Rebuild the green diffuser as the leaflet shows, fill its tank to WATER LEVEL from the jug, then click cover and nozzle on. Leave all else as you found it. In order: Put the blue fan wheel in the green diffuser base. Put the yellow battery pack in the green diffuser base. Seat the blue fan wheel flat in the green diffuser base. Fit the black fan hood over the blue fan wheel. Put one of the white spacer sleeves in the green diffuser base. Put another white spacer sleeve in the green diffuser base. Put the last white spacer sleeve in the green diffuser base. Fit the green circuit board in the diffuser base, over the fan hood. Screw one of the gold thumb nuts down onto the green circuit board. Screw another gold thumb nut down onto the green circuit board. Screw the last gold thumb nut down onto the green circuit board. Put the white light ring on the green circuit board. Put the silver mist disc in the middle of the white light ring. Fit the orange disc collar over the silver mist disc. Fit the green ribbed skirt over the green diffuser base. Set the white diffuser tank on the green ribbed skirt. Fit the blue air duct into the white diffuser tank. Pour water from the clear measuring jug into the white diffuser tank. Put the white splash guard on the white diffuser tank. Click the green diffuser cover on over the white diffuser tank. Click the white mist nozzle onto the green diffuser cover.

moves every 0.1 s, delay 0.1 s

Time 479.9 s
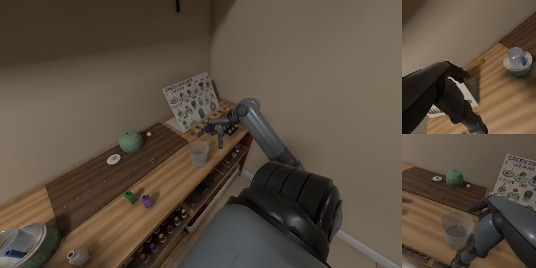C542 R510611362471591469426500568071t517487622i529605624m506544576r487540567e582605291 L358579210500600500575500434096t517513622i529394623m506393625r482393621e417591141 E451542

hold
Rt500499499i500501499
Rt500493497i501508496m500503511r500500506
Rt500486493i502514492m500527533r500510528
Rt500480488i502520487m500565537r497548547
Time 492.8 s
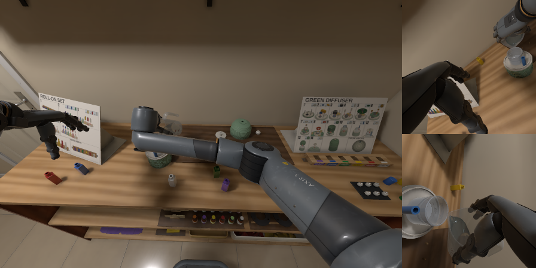C543 R455604370542579545427500568089t517497624i529604623m506600626r483600621e537575302 L396578326500600500497500400096t517513622i529394623m506393625r482393621e381591236 E502543

R500499500i500480504m499485500
Ri500480504m499485500
Ri500480504m499485500
Ri500480504m499485500
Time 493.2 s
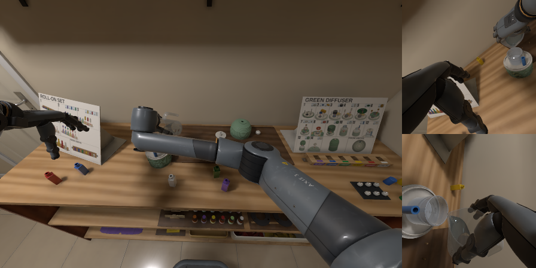C543 R455604370542579545427500568089t517497624i529604623m506599626r483600621e537575302 L396578326500600500497500400096t517513622i529394623m506393625r482393621e381591236 E502543

Rt501526502i500480504m498485500
Ri500480504m498485500
Ri500480504m498485500
Ri500481503m498486499
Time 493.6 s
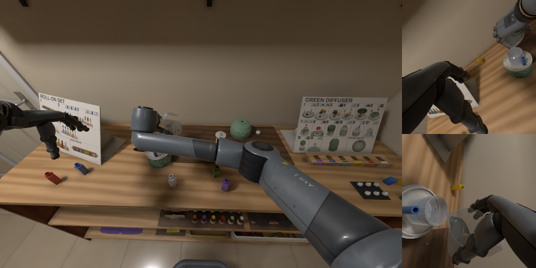C543 R455604370542579545427500568089t517497624i529604623m506599626r483600621e537575302 L396578326500600500497500400096t517513622i529394623m506393625r482393621e381591236 E502543

R500499499502500499500i500481503m498486499
R500499498503500498500i500481503m498486499
Ri500483504m498486500
R499498499i501483504m498486500
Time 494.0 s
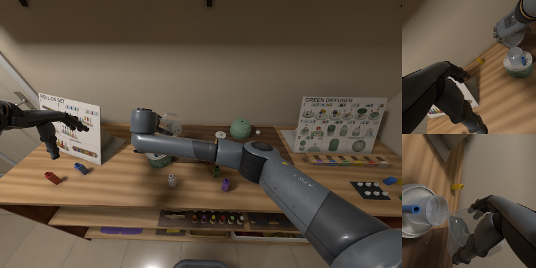C543 R455604370543577547427500568088t517496624i529603623m506599626r483600621e537575302 L396578326500600500497500400096t517513622i529394623m506393625r482393621e381591236 E502543

Ri500482504m498486500
Ri500481504m498486500
Ri500480504m498486500
Ri500480504m498486500
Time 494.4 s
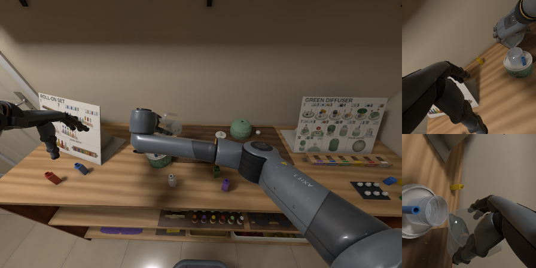C543 R454604370543577547427500568089t517497624i529604623m506599626r483600621e537575302 L396578326500600500497500400096t517513622i529394623m506393625r482393621e381591236 E502543

Ri500480504m498486500
Ri500480504m498486500
Ri500480504m498486500
R500499499501500499500i500480503m498486499
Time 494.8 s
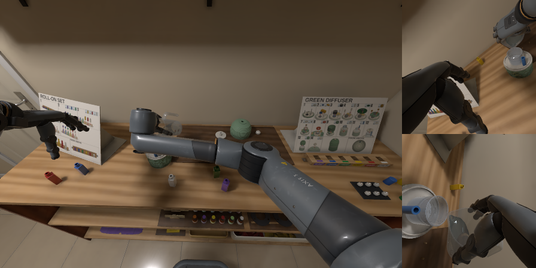C543 R454604370543577547427500568089t517496624i529604623m506599626r483600621e537575302 L396578326500600500497500400096t517513622i529394623m506393625r482393621e381591236 E502543

R500498499503500497500i500480503m498486499
R499498498504500496500i500481503m498486499
R499498498503500497500i501483504m498486500
Ri501483503m498486500
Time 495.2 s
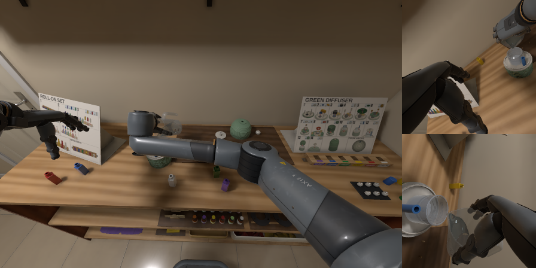C543 R454604369546574550426500568088t517496624i529602623m506599626r483600621e536575302 L396578326500600500497500400096t517513622i529394623m506393625r482393621e381591236 E502543

Ri501482504m498486500
Ri501481504m498486500
Ri501482504m498486500
Ri501481504m498486500
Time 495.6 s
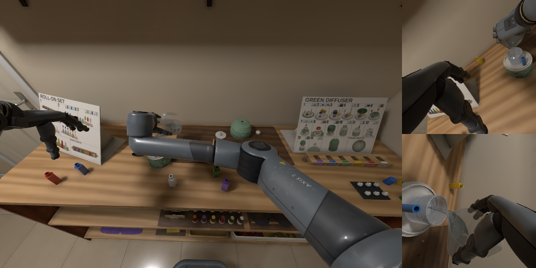C543 R454604369546573550427500568089t517496624i529604623m506599626r483600621e536575302 L396578326500600500497500400096t517513622i529394623m506393625r482393621e381591236 E502543

Ri501480504m498486500
Ri501480504m498486500
Ri501480503m498486499
R500499499501500499500i501480503m498486499
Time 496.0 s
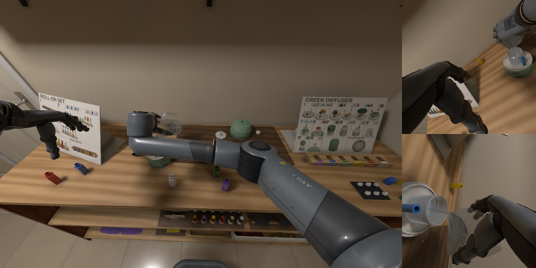C543 R454604369546573550427500568088t517496624i529604623m506599626r483600621e536575302 L396578326500600500497500400096t517513622i529394623m506393625r482393621e381591236 E502543

R499498498503500497500i501481503m498486499
R498498497504500496500i501483504m498486500
R499498498503500498500i501483504m498486500
Ri501482504m498486500
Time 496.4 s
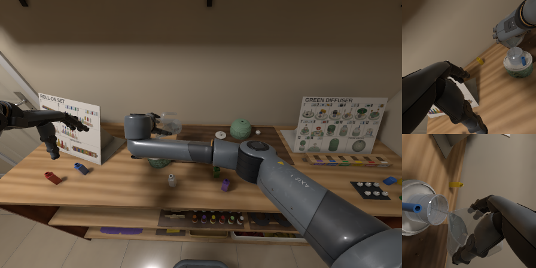C543 R454603369549570552427500568088t517496624i529604623m506599626r483600621e535574302 L396578326500600500497500400096t517513622i529394623m506393625r482393621e381591236 E502543

Ri501480504m498486500
Ri501480504m498486500
Ri501480504m498486500
Ri501480504m498486500
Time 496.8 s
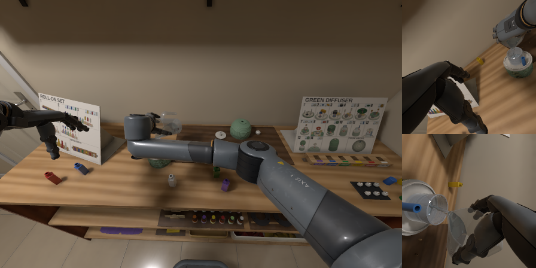C543 R454603369549570553427500568089t517496624i529604623m506599626r483600621e535574302 L396578326500600500497500400096t517513622i529394623m506393625r482393621e381591236 E502543

Ri501480503m498486499
Ri501480503m498486499
Ri501481503m498486499
R500499499501500499500i501483504m498486500
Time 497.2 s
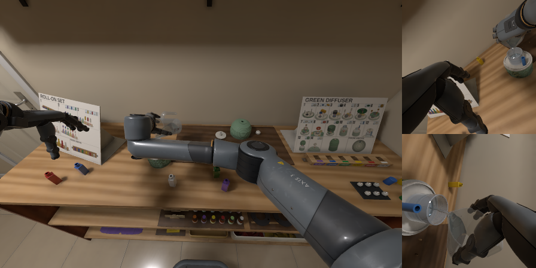C543 R454603369549570553427500568088t517496624i529602623m506599626r483600621e535574302 L396578326500600500497500400096t517513622i529394623m506393625r482393621e381591236 E502543

R499499499502500498500i501483503m498486500
R499498498503500497500i501482504m498486500
Ri501481504m498486500
Ri501482504m498486500
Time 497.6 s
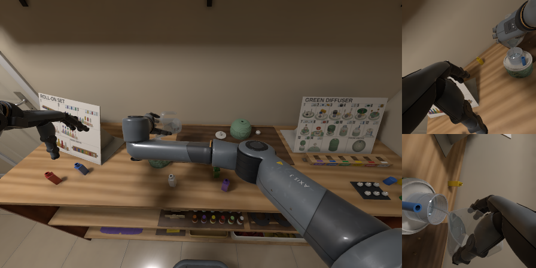C543 R454603369551567554427500568088t517496624i529604623m506599626r483600621e534574301 L396578326500600500497500400096t517513622i529394623m506393625r482393621e381591236 E502543

Ri501480504m498486500
Ri501480504m497486500
Ri501480504m497486500
Ri501480503m497486499
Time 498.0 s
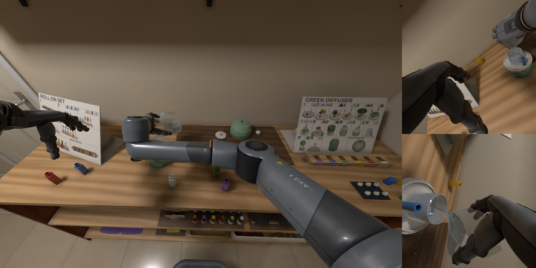C543 R454603369551567555427500568089t517496624i529604623m506599626r483600621e534574301 L396578326500600500497500400096t517513622i529394623m506393625r482393621e381591236 E502543

Ri501480503m497486499
Ri501481503m497486499
Ri501483504m497486500
Ri501483503m497486500
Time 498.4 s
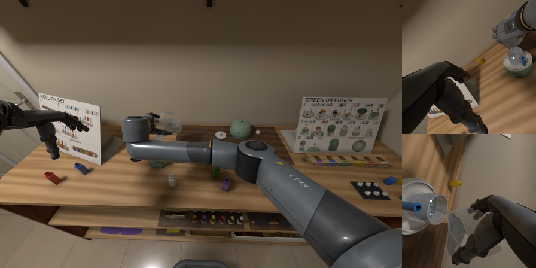C543 R454603369551567555427500568088t517496624i529602623m506599626r483600621e534574301 L396578326500600500497500400096t517513622i529394623m506393625r482393621e381591236 E502543

R499499499502499499500i501482504m497486500
R499499498503499497500i501481504m497486500
R499498499502500498500i501482504m497486500
Ri501480504m497486500
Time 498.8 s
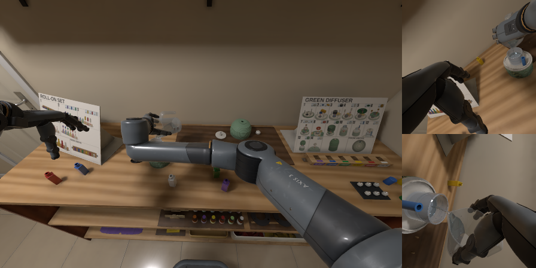C543 R453603368552564557426500567089t517496624i529604623m506599626r483600621e534574301 L396578326500600500497500400096t517513622i529394623m506393625r482393621e381591236 E502543

Ri501480504m497486500
R501500499i501480504m497486500
Ri501480504m497486500
Ri501480504m497486500
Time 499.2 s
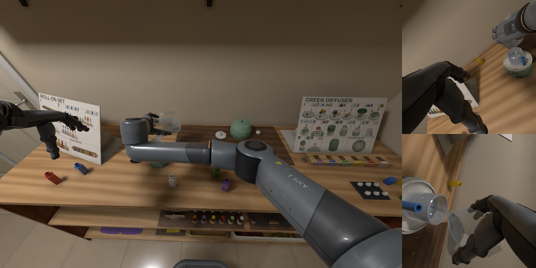C543 R453603368552564556426500568089t517496624i529604623m506599626r483600621e534574301 L396578326500600500497500400096t517513622i529394623m506393625r482393621e381591236 E502543

Ri501480503m497486499
Ri501480503m497486499
Ri501481503m497486499
Ri502482504m497486500
